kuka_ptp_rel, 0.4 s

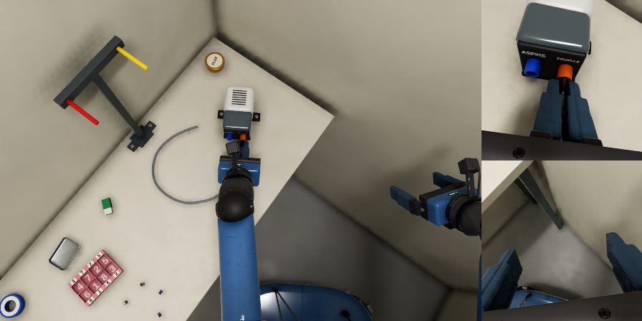R joints -6 -6 118 10 -80 166, 496 -130 984, 50 23 -83, 37 -93 -4, 94. L joints 8 -2 87 12 -35 165, 590 260 883, 78 -1 -63, -1 -100 0, 9. Torso joints 787. Base. Camera 309 238 1769, 27 2 -96, 7 -100 -1

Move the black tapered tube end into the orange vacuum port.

R: PTP_REL {A1 0.01, A2 0.21, A3 -0.29, A4 0.00, A5 0.00, A6 -0.01}
L: PTP_REL {A1 -0.04, A2 0.12, A3 -0.23, A4 -0.04, A5 0.04, A6 0.05}
L: GRIP(36.0)
SET_base({forward -0.5, left 0.0, turn_left 0.03})
